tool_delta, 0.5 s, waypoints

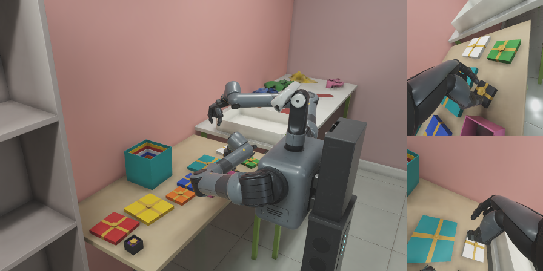R 67 706 1709, 0 100 0, -59 0 80, 15, tips 17 24 123, 25 68 124, 6 44 74, -13 40 66. L 152 900 1591, 0 100 0, 21 0 -98, 16, tips 17 -24 124, 26 -69 125, 6 -44 75, -13 -41 66. Base. Camera 1698, 0 42 91, 100 -1 0

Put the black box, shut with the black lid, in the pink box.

R501500499500500500501t500500500i500500500m500500500r500500500 L500499514500500500501t500500500i500500500m500500500r500500500 B500500500
